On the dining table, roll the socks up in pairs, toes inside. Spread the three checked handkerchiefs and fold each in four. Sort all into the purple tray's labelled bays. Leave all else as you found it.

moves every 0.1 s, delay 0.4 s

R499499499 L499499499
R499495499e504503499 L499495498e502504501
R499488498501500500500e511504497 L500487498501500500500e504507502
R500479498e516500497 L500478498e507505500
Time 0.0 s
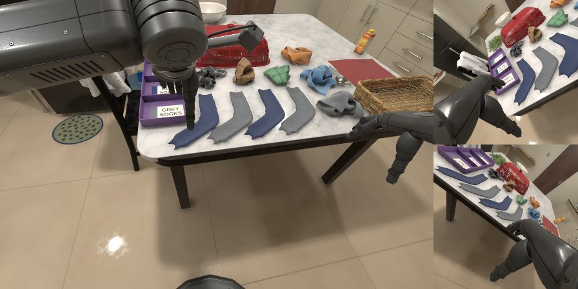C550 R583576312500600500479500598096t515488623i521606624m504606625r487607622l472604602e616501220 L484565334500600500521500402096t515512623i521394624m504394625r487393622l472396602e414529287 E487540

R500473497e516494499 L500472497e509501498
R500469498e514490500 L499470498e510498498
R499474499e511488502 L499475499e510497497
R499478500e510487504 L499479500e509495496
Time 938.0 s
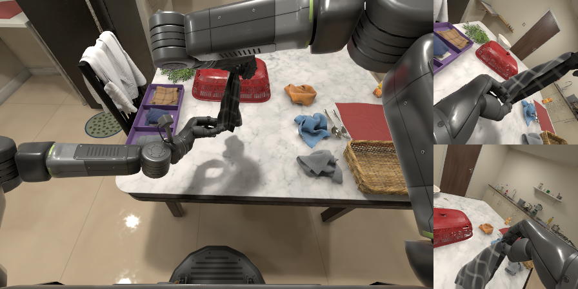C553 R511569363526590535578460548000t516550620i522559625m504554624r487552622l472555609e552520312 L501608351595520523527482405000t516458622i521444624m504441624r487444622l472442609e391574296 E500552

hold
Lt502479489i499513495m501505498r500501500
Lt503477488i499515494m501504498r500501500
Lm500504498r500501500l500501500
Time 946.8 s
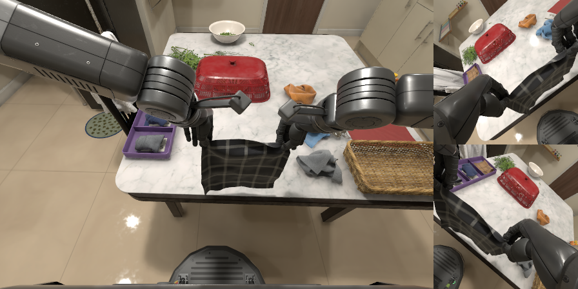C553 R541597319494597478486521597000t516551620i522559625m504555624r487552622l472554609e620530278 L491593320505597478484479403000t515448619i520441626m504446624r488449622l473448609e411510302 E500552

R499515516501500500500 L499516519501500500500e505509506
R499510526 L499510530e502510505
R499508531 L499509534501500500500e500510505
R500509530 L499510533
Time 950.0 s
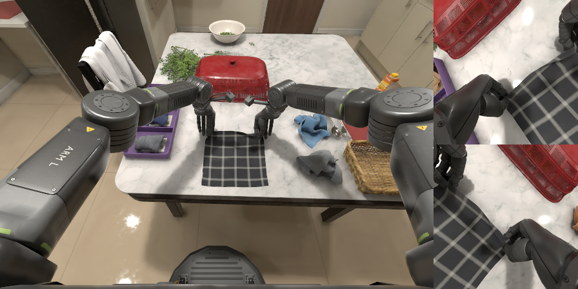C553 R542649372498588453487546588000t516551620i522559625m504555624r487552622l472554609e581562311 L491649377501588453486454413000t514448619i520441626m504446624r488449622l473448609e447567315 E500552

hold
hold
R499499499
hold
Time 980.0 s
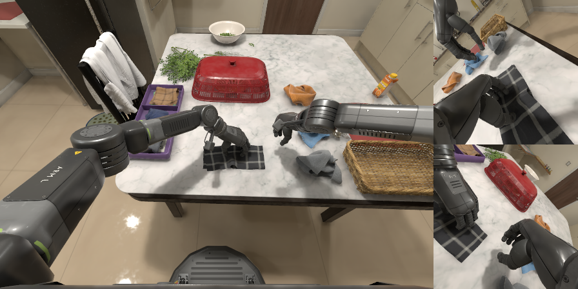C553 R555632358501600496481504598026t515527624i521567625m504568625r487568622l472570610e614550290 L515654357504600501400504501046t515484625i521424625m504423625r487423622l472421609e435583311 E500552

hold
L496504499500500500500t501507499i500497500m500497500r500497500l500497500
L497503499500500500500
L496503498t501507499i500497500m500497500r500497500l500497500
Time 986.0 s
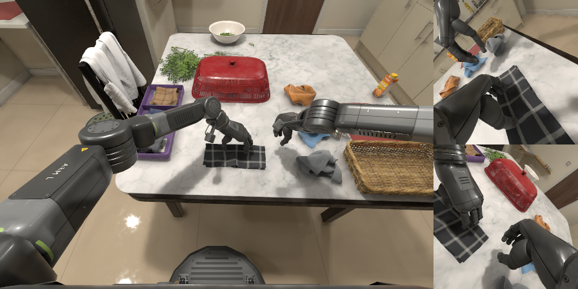C553 R555632358501600496481504598026t515527624i521567625m504568625r487568622l472570610e614550290 L516651360501600500400501508064t515493625i521413626m504415625r487414622l474416611e440581312 E500552

Ll499495498
hold
L500500499
L500502499
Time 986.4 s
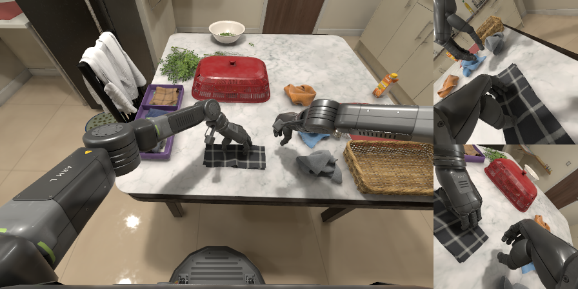C553 R555632358501600496481504598026t515527624i521567625m504568625r487568622l472570610e614550290 L516654360502600500400502508061t515491625i521415626m504415625r487414622l474417611e441582311 E500552

L499503499l499496499
L499503499l500501500
L498504499t500498500m500501500r500505500l499499499
L498504499t500493500i500503500m500502500r500506500l499502499
Lt500490500i500504500m500503500
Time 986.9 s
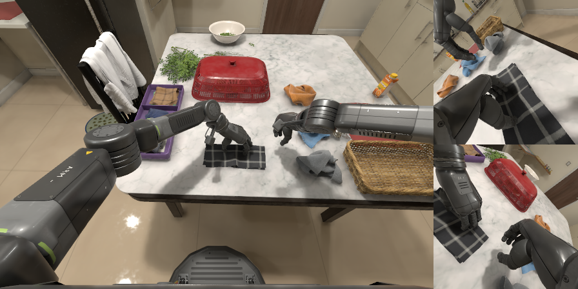C553 R555632358501600496481504598026t515527624i521567625m504568625r487568622l472570610e614550290 L516655360502600500400502508062t515492625i521415626m504415625r487414622l474415610e442583311 E500552

Ll499501498
Lt500494500m500502500r500502500l499501499
Lm500503500r500503500l500502500
Lt500497500r500504500l500503500
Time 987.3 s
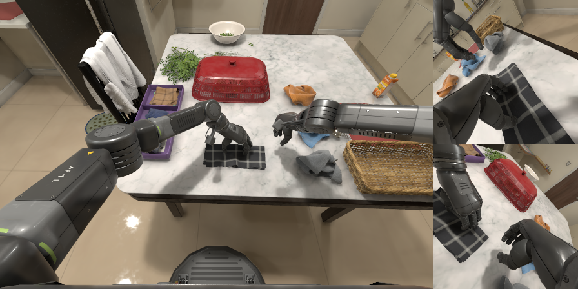C553 R555632358501600496481504598026t515527624i521567625m504568625r487568622l472570610e614550290 L516655360501600500400501508058t515490625i521417626m504416625r487419622l473418610e443583311 E500552

Lt500498500
hold
hold
L498503498500501500500t500498500r500499500l500499500
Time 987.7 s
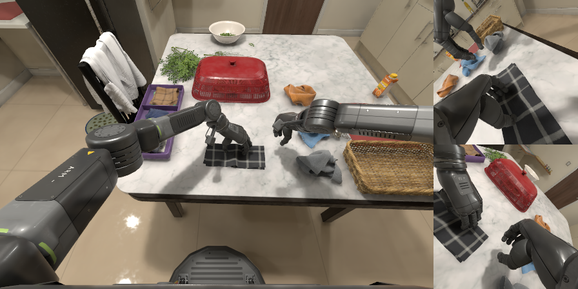C553 R555632358501600496481504598026t515527624i521567625m504568625r487568622l472570610e614550290 L516655360501600500400501508054t515488625i521418626m504419625r487422622l472420609e443583311 E500552

L498503498500501501500t500497500i500502500m500501500r500497500l500496500
Lt500495500r500501500l500501500
L498504498500500500500t501486498i500507499m500504499
Lt502475495i500514498m500507499r500503500
Lt503469492i500518497m500510498r500503500l500503500
L497503499500500500500i500516498m500510499r500506500l500505500
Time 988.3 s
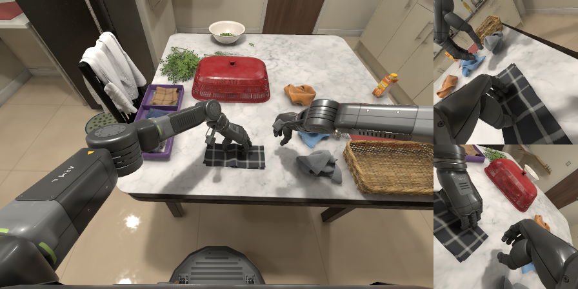C553 R555632358501600496481504598026t515527624i521567625m504568625r487568622l472570610e614550290 L516655360500600500400500509053t515487625i520419626m504420625r487422622l472420609e443583311 E500552

Lt500492499i500509499m500507500r500508500l500508500
L497502499500500499500t499504503i500503501m500505501r500509500l500509500
L497503499t498508504i500500501m500502501
Lt499509503i500497501m500500501r500502500l500502500
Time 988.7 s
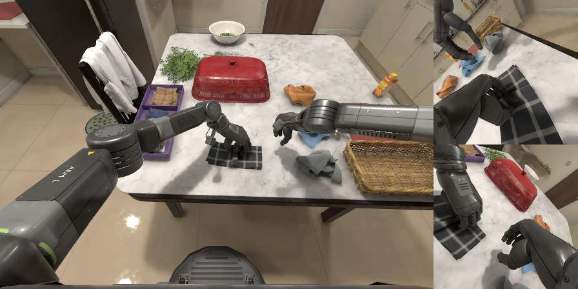C553 R555632358501600496481504598026t515527624i521567625m504568625r487568622l472570610e614550290 L516655360501600500400501509020t517464620i520430624m504427624r487425622l472423609e443583311 E500552

L497504499t499512503i501494501m500496501r500496500l500496500
Lt499514503i501492502m500495502r500494500l500494500
Lt499514503i501492502m500495502
Lt499514503i500492502m500495502
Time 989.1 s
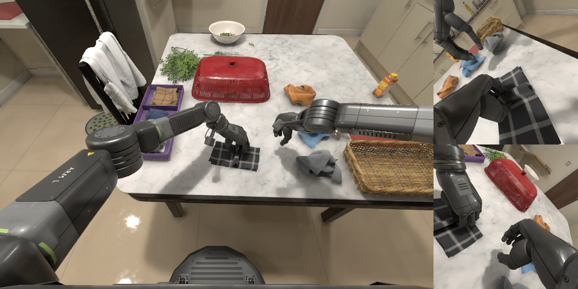C553 R555632358501600496481504598026t515527624i521567625m504568625r487568622l472570610e614550290 L517655360503600500400503509009t516461621i520438624m504435624r487435622l472433609e443584311 E500552

Lt499513502i500493501m500495501
Lt499513502
Lt500513502
hold
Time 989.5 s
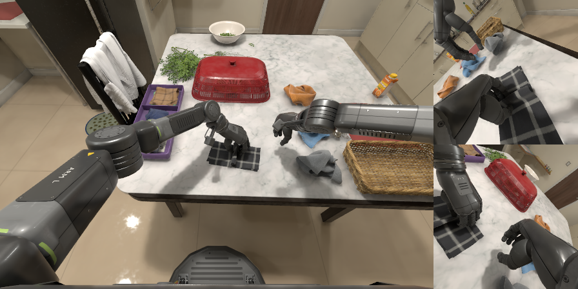C553 R555632358501600496481504598026t515527624i521567625m504568625r487568622l472570610e614550290 L517655360503600500400503509021t515469623i521433625m504432625r487430622l472428609e443584311 E500552

Lt500512501
Li500501500
L496505499t500500501i500505500m500505500r500504500l500504500
L496504499500501499500t501497501i500506500
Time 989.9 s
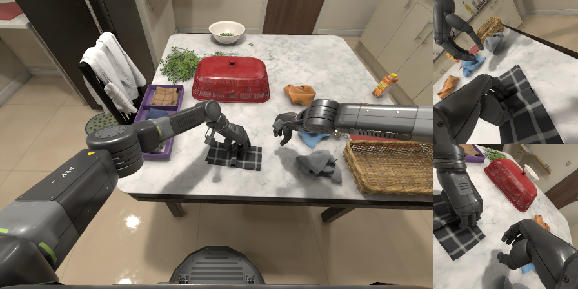C553 R555632358501600496481504598026t515527624i521567625m504568625r487568622l472570610e614550290 L517655360502600500400502509032t515475624i521427626m504428625r487430622l472428609e443583311 E500552

L496503499500502499500i500506500m500506500r500505500l500505500
L497503498499503499500t500495500i500505500m500505500
L498503498499503499500t500495500i500506500m500505500r500504500l500504500
L499502498500503499500t500495500
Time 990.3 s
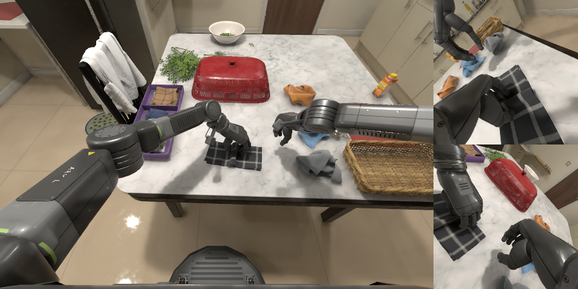C553 R555632358501600496481504598026t515527624i521567625m504568625r487568622l472570610e614550290 L517655360502600500400502509034t514477624i521428626m504429626r487430622l472428609e443583311 E500552

Lt500495500i500505500m500505500r500504500l500504500
L499502498500502498500t500494500
L499502498500502498500t500494500i500506500m500506500r500506500l500506500
Lt500494500i500506500m500506500r500506500l501506500
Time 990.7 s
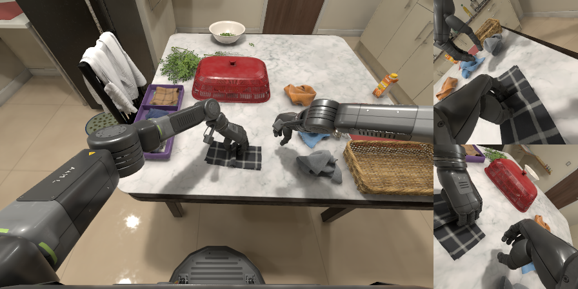C553 R555632358501600496481504598026t515527624i521567625m504568625r487568622l472570610e614550290 L516655360503600499401503512022t515473625i521436626m504436626r487436622l472434609e444583311 E500552

Lt500494499i500507499m500506499r500506500l501506500
Lt500493499i500507499m500506499r500506499l500506500
Lt500498499i500506499m500506499r500506499l500506500
L499502499i500507498m500506499r500506500l500506500
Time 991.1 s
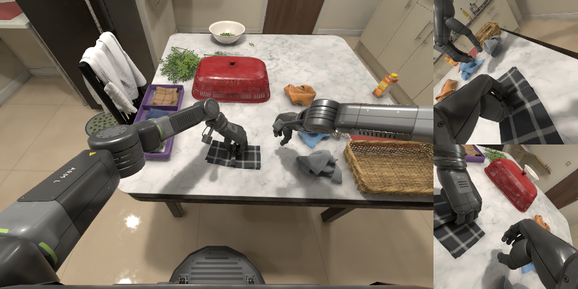C553 R555632358501600496481504598026t515527624i521567625m504568625r487568622l472570610e614550290 L516654360504600500401504515009t515467625i521443626m504442626r487442622l472440609e444584311 E500552

Li499502499m500507499r500505500
Lt501490497i499504498m500502498
Lt502477493i498510496m501504497
Lt504467486i498517493m501507495
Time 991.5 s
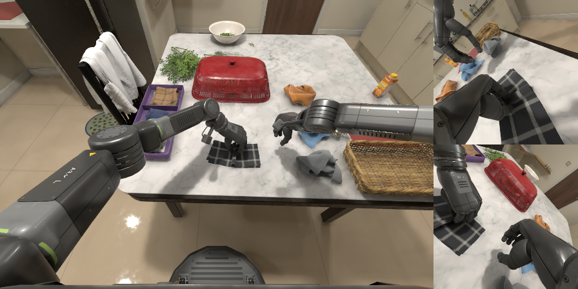C553 R555632358501600496481504598026t515527624i521567625m504568625r487568622l472570610e614550290 L516654360504600500401504515004t515467625i522448626m504447626r487449622l472448610e444584311 E500552

Lt503467485i499518492m501509495
L498502499
hold
Li499519491m500510495
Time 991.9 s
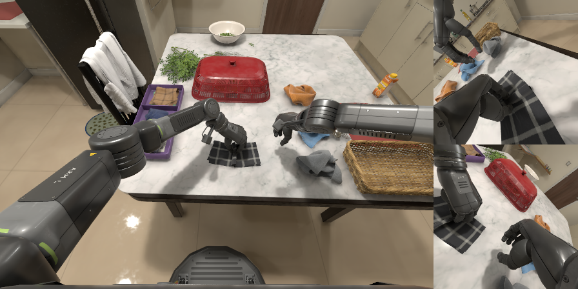C553 R555632358501600496481504598026t515527624i521567625m504568625r487568622l472570610e614550290 L516655360504600500401504515000t516464624i521449625m504448626r487452622l472451610e444584311 E500552

Lt504468484
hold
hold
L499496499500500501500t504467484
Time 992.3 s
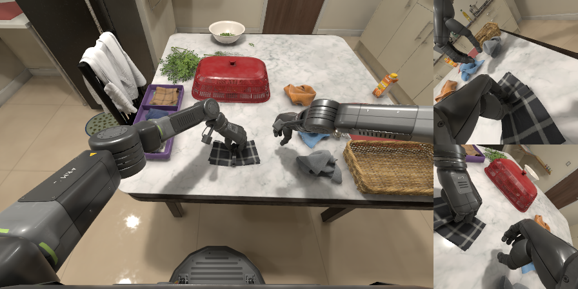C553 R555632358501600496481504598026t515527624i521567625m504568625r487568622l472570610e614550290 L516655360504600500401504515000t515463624i519448626m504448626r487452622l472451609e444584311 E500552

L499493499
L499490499500500501500m502511495
L499488499500500501500i499520491
L499486499500500502500
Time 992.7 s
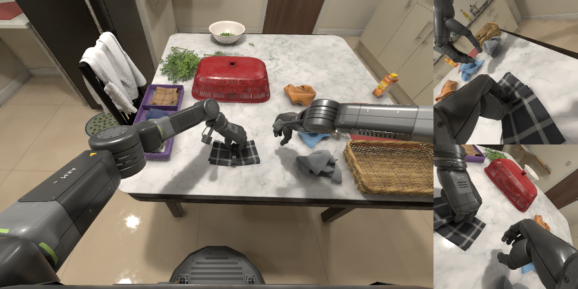C553 R555632358501600496481504598026t515527624i521567625m504568625r487568622l472570610e614550290 L516654360504600499401504515000t515462624i520448626m503448626r487453622l472451609e444584311 E500552

L499485499
L499484499
L499483499
L499482499500499501500
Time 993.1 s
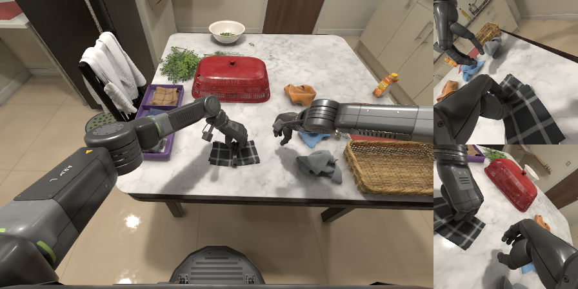C553 R555632358501600496481504598026t515527624i521567625m504568625r487568622l472570610e614550290 L516651360502600499401502515000t515462624i520448626m505448626r487453622l472451609e443582311 E500552

L498481499
L498480498
L498480498
L498479498500499500500e493486504
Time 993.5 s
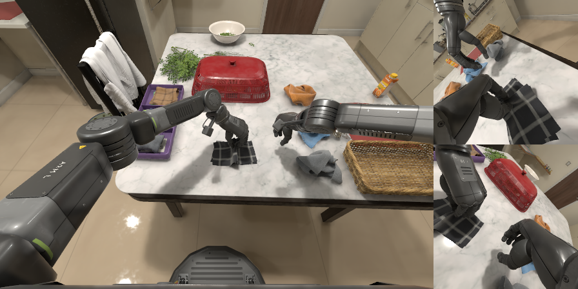C553 R555632358501600496481504598026t515527624i521567625m504568625r487568622l472570610e614550290 L516645360501600499401501515000t515462624i520448626m505448626r487453622l472451609e440579312 E500552

L497480498
L496480498500497501500
L495481497500494500500
L492481497500493500500
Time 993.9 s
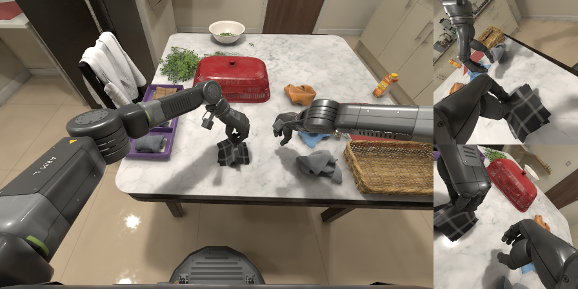C553 R555632358501600496481504598026t515527624i521567625m504568625r487568622l472570610e614550290 L516637359500600499401500514000t515462624i520448626m505448626r487453622l472451609e437575314 E500552

L490481497500493500500
L489481497500493500500
L488482497500493500500
L492488497
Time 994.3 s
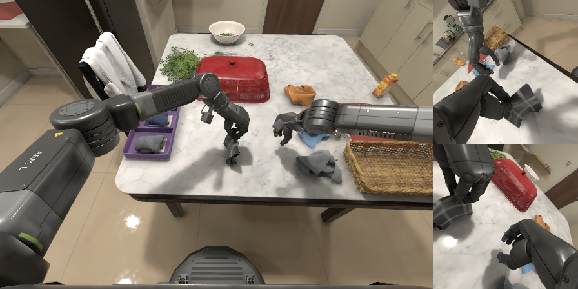C553 R555632358501600496481504598026t515527624i521567625m504568625r487568622l472570610e614550290 L514628359500600499400500507000t515462624i520448626m505448626r487453622l472451609e431569315 E500552

L496494499500498500500
hold
hold
hold
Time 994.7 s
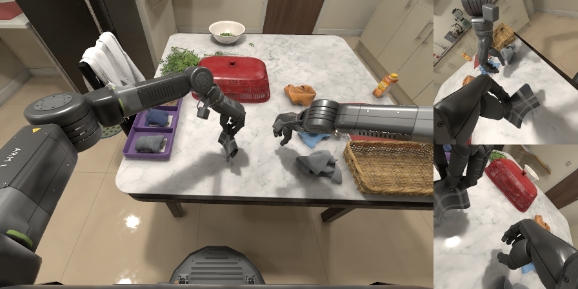C553 R555632358501600496481504598026t515527624i521567625m504568625r487568622l472570610e615550290 L510622358499600500400499498000t516462624i520448626m505448626r487453622l472451609e424565315 E500552

hold
hold
hold
hold
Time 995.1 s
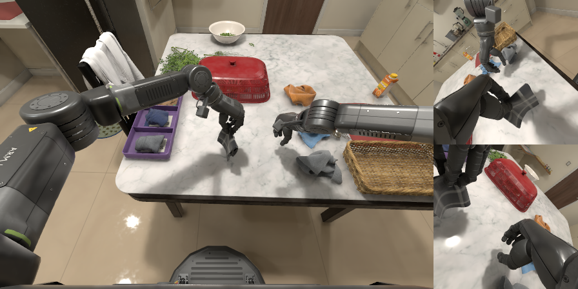C553 R555632358501600496481504598026t515527624i521567625m504568625r487568622l472570610e614550290 L510622358499600499400499497000t516462624i520448626m505448626r487453622l472451609e424565315 E500552

hold
hold
hold
hold
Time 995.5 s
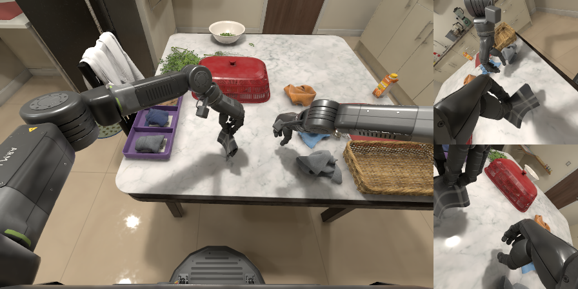C553 R555632358501600496481504598026t515527624i521567625m504568625r487568622l472570610e614550290 L510622358499600499400499498000t516462624i520448626m505448626r487453622l472451609e424565315 E500552

hold
hold
hold
hold
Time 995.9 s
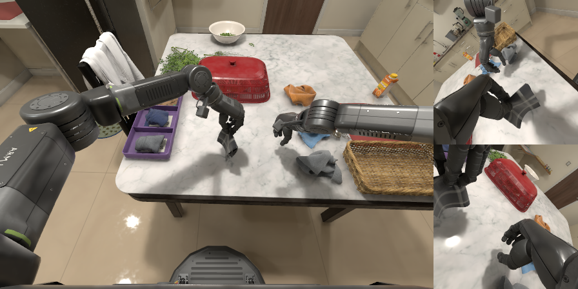C553 R555632358501600496481504598026t515527624i521567625m504568625r487568622l472570610e614550290 L510622358499600499400499498000t516462624i520448626m505448626r487453622l472451609e424565315 E500552

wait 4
R498497498 L492495498500496500500
R497496497501501500500 L485491497500492500500
R496494496502501500500 L479489497500489499500e475489495
R496495495502501501500 L479490497500489499500
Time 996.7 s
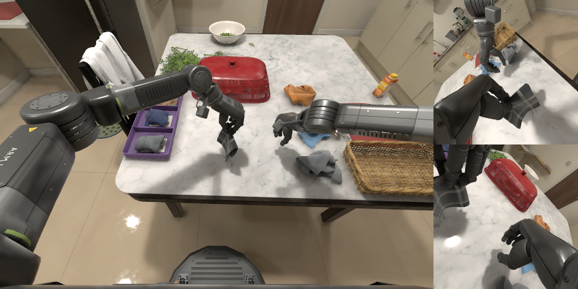C553 R555632358501600496481504598026t515527624i521567625m504568625r487568622l472570610e614550290 L510622358499600499400499498000t516462624i520448626m505448626r487453622l472451609e424565315 E500552

R497495496 L478490498500489499500
R497496496501501500500 L478491497499489500500
R496496496501501500500 L477491498499489500500
R496496495501501500500 L476492497499489500500
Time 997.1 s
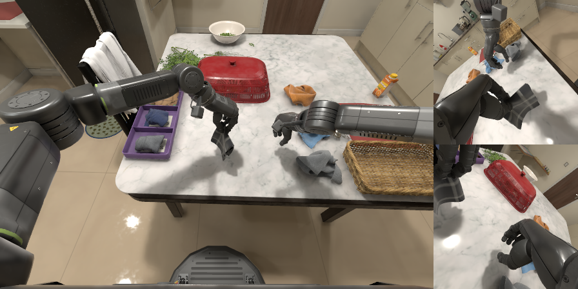C553 R554631357501600498482502598026t515527624i521567625m504568625r487568622l472570610e615550289 L503618357500600499401500484000t516462624i520448626m505448626r487453622l472451609e415561313 E500552

R496496495501501500500 L474493497500488500500
R496496495502501500500 L473493497500487499500e477490489
R496496496502501501500 L472494498500486499500
R496496495502501501500 L471494498499485500500
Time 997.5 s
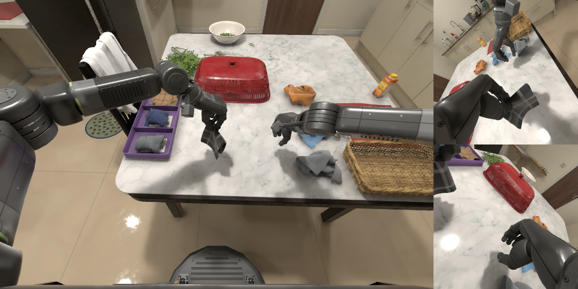C553 R553630356500600500483500599026t515527624i521567625m504568625r487568622l472570610e616550288 L495616357500600499404500471000t516462624i520448626m505448626r487453622l472451609e408559310 E500552

R496496495501501500500 L470494497499485500500
R496497495501501500500 L469494497499485500500
R495497495501501500500 L469495497500486500500
R495497495502501500500 L469496498500486500500
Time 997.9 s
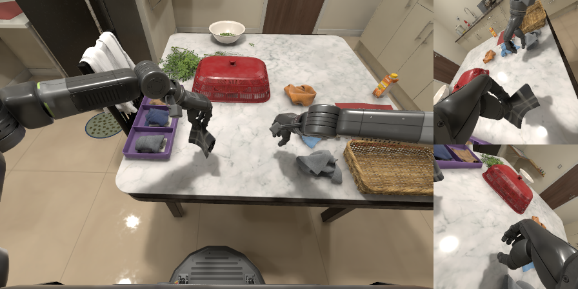C553 R551628355499600502484498599026t515527624i521567625m504568625r487568622l472570610e616550288 L484613356502600499412501453000t516462624i520448626m505448626r487453622l472451609e398555305 E500552

R496496495502501500500 L470496498500486500500
R496496496 L470497497499485500500e484495484
R497497496501501500500 L471497497499486500500e485496484
R496497496501501500500 L472498497500486500500e484496483
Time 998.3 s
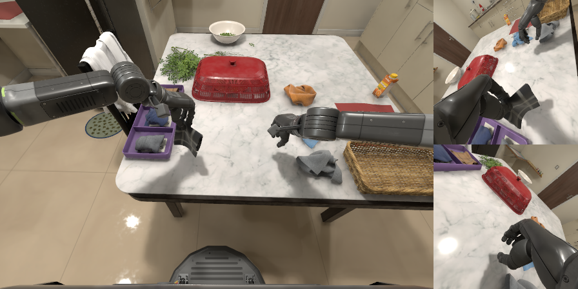C553 R550627353499600504486496599026t515527624i521567625m504568625r487568622l472570610e617551288 L470611356502600498425501434000t516462624i520448626m505448626r487453622l472451609e386553297 E500552

R496497495502501500500 L473499497500486500500
R497497496 L473498497500487500500
R497496496501501500500 L473497497499487501500
R497497496501501500500 L473499496499486501500
